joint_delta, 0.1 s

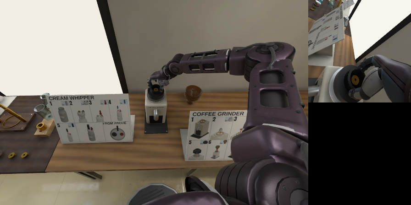R joints 99 54 -121 93 89 -30 9, 557 -216 273, 0 0 -100, 85 53 0, 50, tips 11 8 104, 21 71 105, 6 72 105, -8 34 49, -18 34 44. Torso joints 767. Base. Head -22 51. Camera 121 -31 742, 58 -23 -78, -37 -93 0

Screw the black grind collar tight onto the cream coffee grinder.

R495503532566250405880486t504533492i497484498m499482496r500500500l500500500 T491 B500500500
